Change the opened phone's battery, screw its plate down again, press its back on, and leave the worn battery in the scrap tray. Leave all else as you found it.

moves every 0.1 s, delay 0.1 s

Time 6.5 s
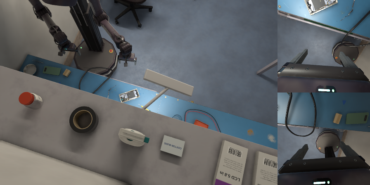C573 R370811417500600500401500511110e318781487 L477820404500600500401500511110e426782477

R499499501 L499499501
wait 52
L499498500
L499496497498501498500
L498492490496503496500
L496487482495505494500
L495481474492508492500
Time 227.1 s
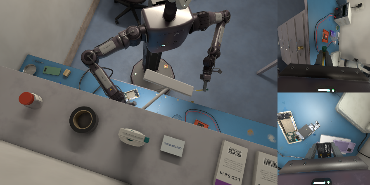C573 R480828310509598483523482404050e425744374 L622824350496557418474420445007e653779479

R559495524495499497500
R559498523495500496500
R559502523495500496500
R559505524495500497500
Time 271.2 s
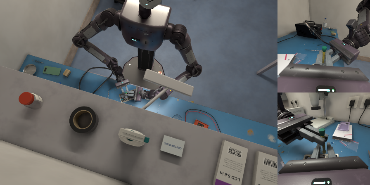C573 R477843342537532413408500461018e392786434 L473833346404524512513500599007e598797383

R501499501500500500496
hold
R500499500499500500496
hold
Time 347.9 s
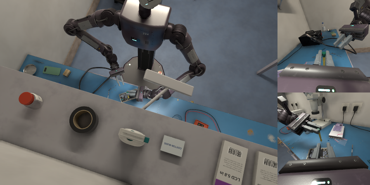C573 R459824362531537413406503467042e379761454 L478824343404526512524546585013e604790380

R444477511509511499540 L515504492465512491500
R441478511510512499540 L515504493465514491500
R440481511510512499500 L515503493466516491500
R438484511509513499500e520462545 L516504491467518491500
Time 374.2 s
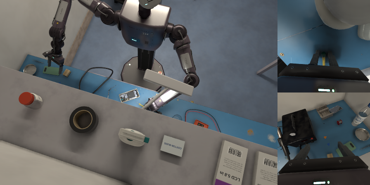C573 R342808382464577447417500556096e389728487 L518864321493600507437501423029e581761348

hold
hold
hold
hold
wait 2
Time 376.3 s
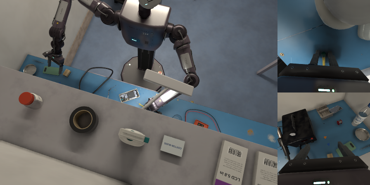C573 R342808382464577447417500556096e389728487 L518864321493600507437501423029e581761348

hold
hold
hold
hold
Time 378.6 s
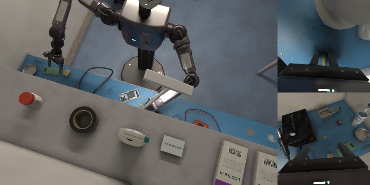C573 R342808382464577447417500556096e389728487 L518864321493600507437501423029e581761348

hold
hold
hold
hold
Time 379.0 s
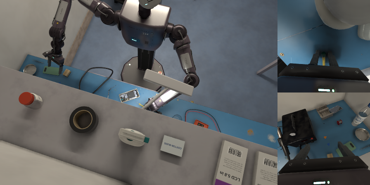C573 R342808382464577447417500556096e389728487 L518864321493600507437501423029e581761348

hold
R510499504502500499500 L501497501
R520500507505500497500 L501493501
R535502512509500494500 L502486500
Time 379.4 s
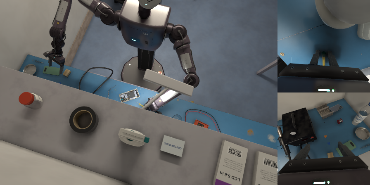C573 R348808385467581451417500556096e389728488 L518862321493600507437501423030e582761348

R548504517512500492500 L502479501499500500500
R555506520514500490500 L502471503498498500500
R558510521515500489500 L503465506497495501500
R559515521515500490500 L504462511494488502500
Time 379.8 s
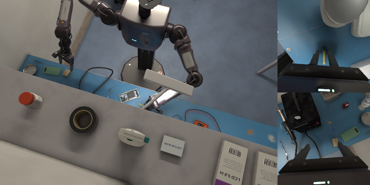C573 R371812393479593469417500556096e389727487 L518848322491600502441497419030e587756348

R558519521515500490500 L507462516491481503500
R556525520514500490500 L509466520488475506500
R552529519513500490500 L510473522487472507500
R547531518512500491500 L509482523487472508500
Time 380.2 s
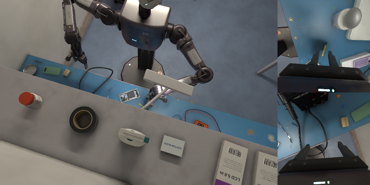C573 R395823402493599489418500557096e384732479 L522835331487597479477476406030e601752355

R541531515511500493500 L508489521488475509500
R530525511508500495500 L506494516492481508500
R518516507505500496500 L504498510495488505500
R509507503 L503499505497495502500
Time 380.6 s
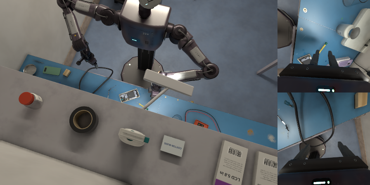C573 R406833406500600500418500557096e380739470 L524833337485592464503464407030e607753360

hold
hold
R501499501
hold
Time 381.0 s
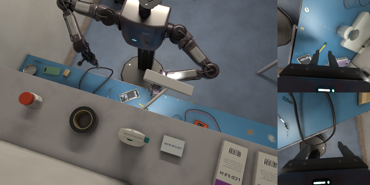C573 R406833406500600500418500557096e380739470 L524832337485592464503464407030e608753360

B499499501
B498496505
B495490510
B491484516
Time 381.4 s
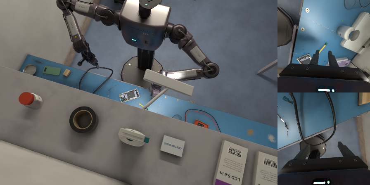C573 R405833405500600500416500555096e378739469 L525833339485592464505464407030e607753363

B487478522
B484472528
L499499502 B482467533
B480462537
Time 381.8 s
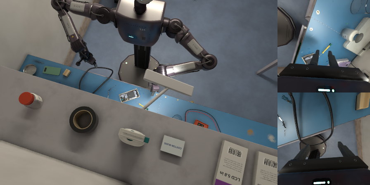C573 R399833407500600500412500547096e367739468 L524833352489592462514464408030e605753381

B477458542
B475454547
B474450550
B472446553
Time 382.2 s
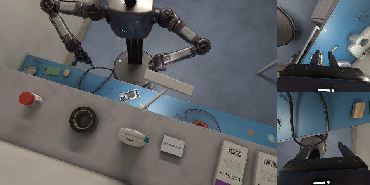C573 R389833407500600500406500534096e349739463 L520833371494592461527464411030e596753410

B470443557
B469440559
B469438560
B468437562
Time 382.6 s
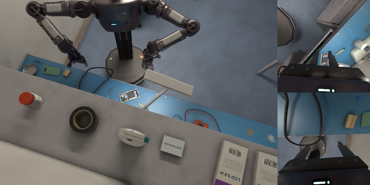C573 R377833406500600500402500518096e327739453 L513833391501592461541464416030e580753446

B468437563
B468437563
B468437562
B468438561
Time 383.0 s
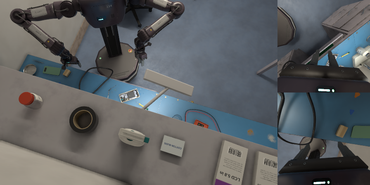C573 R364833401500600500400500499096e306739438 L500833413508592461556464426030e555753480

B469440560
B470442558
B472445555
B473448552
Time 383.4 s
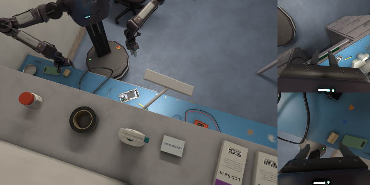C573 R353833395500600500402500481096e289739421 L485832431515592464569464437030e527753507

B474451548
B476456544
B479460540
B481465535
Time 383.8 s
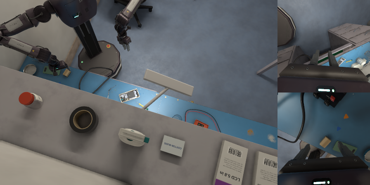C573 R345833388500600500406500466096e279739405 L469832444521592466577464448030e502753524

B484471530
B487476524
B490481519
B493487513
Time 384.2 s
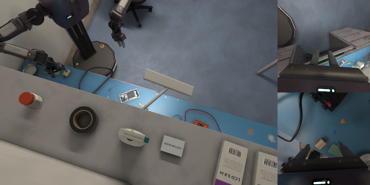C573 R342833385500600500408500460096e274739396 L462833448523592468581464453030e487753532

B496494507
hold
hold
hold
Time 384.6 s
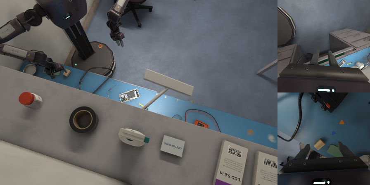C573 R342833385500600500409500459096e273739395 L462833450523592468581464454030e485753533

hold
hold
hold
hold
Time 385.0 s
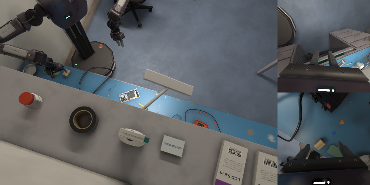C573 R341833384500600500409500459096e273739395 L461833449523592468581464454030e485753533

hold
hold
hold
hold
hold
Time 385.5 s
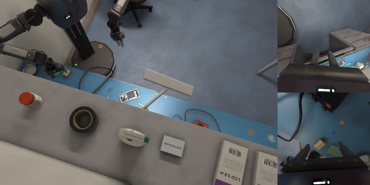C573 R341833384500600500409500459096e273739395 L461833449523592468581464454030e485753533

hold
hold
hold
hold
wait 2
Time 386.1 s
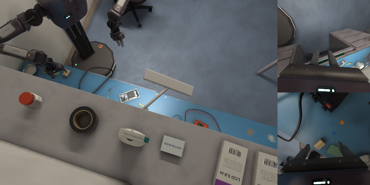C573 R341833384500600500409500459096e273739395 L461833449523592468581464454030e485753533

hold
hold
hold
hold
hold
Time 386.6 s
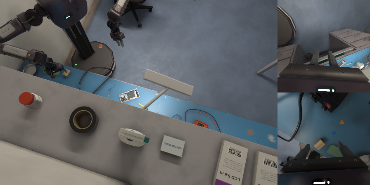C573 R341833384500600500409500459096e273739395 L461833449523592468581464454030e485753533

hold
hold
hold
hold
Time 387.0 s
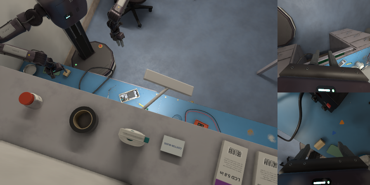C573 R341833384500600500409500459096e273739395 L461833449523592468581464454030e485753533

hold
hold
hold
hold
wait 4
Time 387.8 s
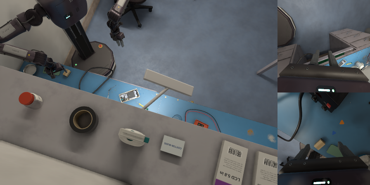C573 R341833384500600500409500459096e273739395 L461833449523592468581464454030e485753533

hold
hold
hold
hold
hold
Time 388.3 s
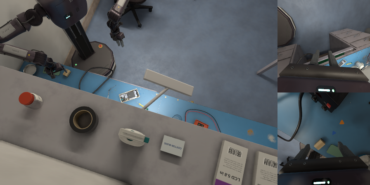C573 R341833384500600500409500459096e273739395 L461833449523592468581464454030e485753533

hold
hold
hold
hold
hold
